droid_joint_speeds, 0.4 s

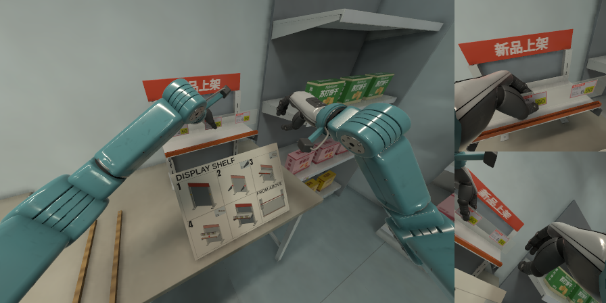R joints 48 45 -12 135 25 -79 37, 548 -269 409, 71 3 -71, 71 3 71, 28, tips 15 25 124, 21 68 125, 4 68 126. L joints 86 0 -55 77 24 -82 90, 654 -71 358, 31 -51 -80, -92 -37 -13, 0, tips 16 -41 123, 21 -54 124, 5 -55 124. Torso joints 276. Base. Head -12 35. Camera 167 -19 588, 80 -17 -57, -21 -98 0

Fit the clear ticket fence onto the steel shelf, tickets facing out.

[0.00, 0.00, 0.00, 0.00, 0.00, 0.00, 0.00, 0.71, 0.000, 0.000, 0.000, 0.000, 0.000, 0.000, 0.000, 0.000, 0.000, 0.01, -0.08, -0.02, -0.10, -0.03, 0.04, 0.01, 1.00, 0.000, 0.000, 0.000, 0.000, 0.000, 0.000, 0.000, 0.000, 0.000, 0.000, 0.000, 0.000, 0.000, 0.00, 0.00]
